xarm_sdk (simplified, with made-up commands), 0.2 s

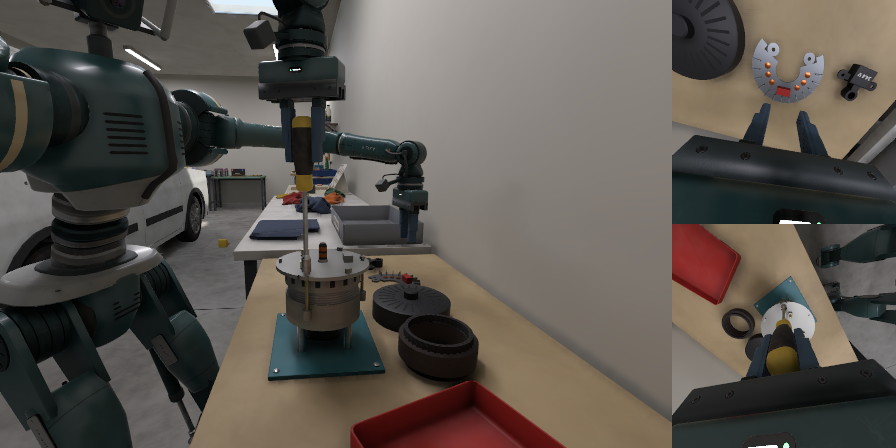R 434 -62 334, 0 3 -100, -100 3 0, 29. L 574 339 134, 0 0 -100, -46 89 0, 38. Base. Camera 595 -518 327, -24 95 -19, 97 24 0
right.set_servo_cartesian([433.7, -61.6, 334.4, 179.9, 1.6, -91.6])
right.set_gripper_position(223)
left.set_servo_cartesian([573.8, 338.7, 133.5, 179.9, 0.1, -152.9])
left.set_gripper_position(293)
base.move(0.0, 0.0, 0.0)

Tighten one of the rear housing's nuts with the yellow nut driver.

right.set_servo_cartesian([433.6, -61.7, 339.4, 180.4, 1.3, -74.2])
right.set_gripper_position(0)
left.set_servo_cartesian([573.7, 338.7, 133.3, 179.9, 0.1, -152.9])
